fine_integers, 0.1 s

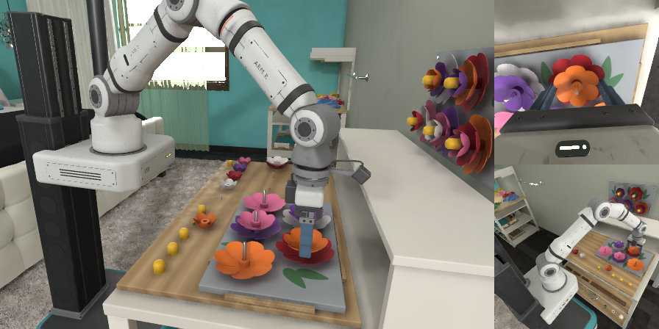R 678 -292 824, 0 0 -100, -7 -100 0, 80. Base. Camera 647 -823 1148, -16 94 -32, 99 17 1
67826,-29213,82355,-31373,1099,-48,8019,0,0,0

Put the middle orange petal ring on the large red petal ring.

67864,-29235,82340,-31394,1127,98,9119,0,0,0
